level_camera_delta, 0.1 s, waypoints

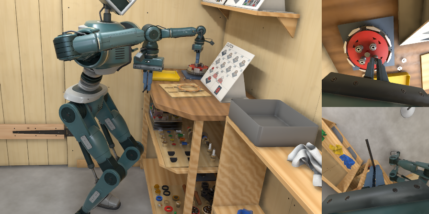R -27 362 1177, 0 100 0, -99 0 17, 4. L 281 442 2112, 0 100 0, -26 0 -97, 9. Base. Camera 1388, 3 35 94, 100 -7 0

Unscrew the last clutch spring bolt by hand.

R500500500500500500497 L500500501500501500507 B500500500
